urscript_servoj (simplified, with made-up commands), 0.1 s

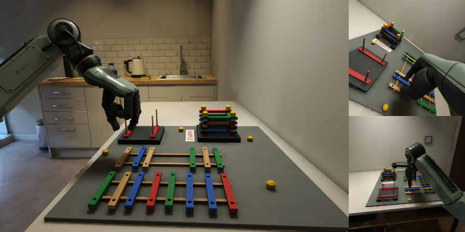R joints -37 2 127 -26 -101 34, 476 210 105, -1 0 -100, 99 -14 -1, 10, tips 20 35 149, 21 77 150, 8 53 89, -13 48 79. Torso joints 690. Base. Camera 605 -366 284, 2 96 -26, 100 -3 -2
servoj([-0.6505, 0.0399, 2.2160, -0.4454, -1.7542, 0.5927])
rq_move(232)
set_thumb([0.020, 0.035, 0.149])
set_index([0.021, 0.077, 0.150])
set_middle([0.008, 0.053, 0.089])
set_ring([-0.013, 0.048, 0.079])
set_torso([0.690])
set_base([0.000, 0.000, 0.0000])

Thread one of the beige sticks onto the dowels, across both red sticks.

servoj([-0.6099, -0.0207, 2.1918, -0.4267, -1.6626, 0.5973])
set_index([0.021, 0.076, 0.150])
set_middle([0.007, 0.052, 0.089])
set_base([0.000, 0.000, 0.0003])
